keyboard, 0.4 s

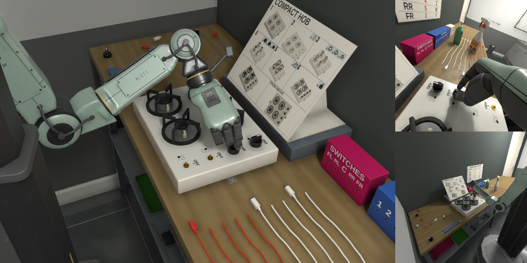R 94 656 748, 28 96 5, 31 -4 -95, 0, tips 19 42 149, 23 70 151, 8 54 76, -13 51 67. Base. Camera 1559, 0 64 77, 100 -1 0

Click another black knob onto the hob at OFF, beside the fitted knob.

> a1 z9 thumb 0 -8 0 index -1 8 -1 middle 0 0 5 ring 0 -2 6
